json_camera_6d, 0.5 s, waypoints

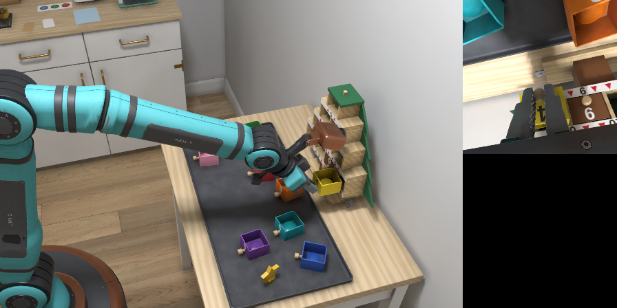R 209 84 1297, 62 44 64, -27 -65 71, 12. Camera 1050, -1 -73 -68
{"arm": {"position": [0.209, 0.084, 1.297], "rotation": [-0.733, 0.617, 0.285, -0.272, -0.650, 0.710], "gripper": 0.012}}

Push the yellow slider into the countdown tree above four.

{"arm": {"position": [0.231, 0.080, 1.302], "rotation": [-0.720, 0.628, 0.294, -0.272, -0.646, 0.714], "gripper": 0.008}}
